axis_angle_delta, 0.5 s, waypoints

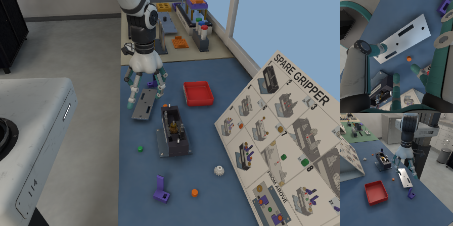R 325 421 87, 0 0 -100, 99 -14 0, 72, tips 0 -44 147, 114 -37 128, 26 36 147, -26 36 147, -113 -37 129. Camera 364 -261 548, 4 77 -64, 100 -6 0

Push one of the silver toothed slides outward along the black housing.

position: 6.0 -9.2 5.4; rotation: -0.02 -0.01 1.00 8.7; gripper: 7.6; thumb: 0.0 -0.2 0.0; index: 0.0 0.0 0.1; middle: 0.2 0.1 -0.1; ring: -0.2 0.2 0.0; little: 0.0 0.0 0.0
